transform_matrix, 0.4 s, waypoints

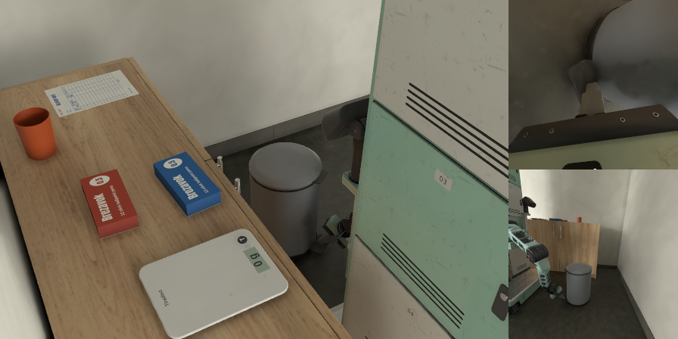R 645 -82 62, 54 35 -76, 64 41 64, 0. Camera -548 799 1589, 69 -35 -63, -47 -88 -2
matrix: -0.538 0.643 0.545 0.645 0.843 0.413 0.345 -0.082 -0.003 0.645 -0.764 0.062; gripper: 0.000

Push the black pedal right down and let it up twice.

matrix: -0.538 0.643 0.545 0.624 0.843 0.413 0.345 -0.095 -0.003 0.645 -0.764 0.100
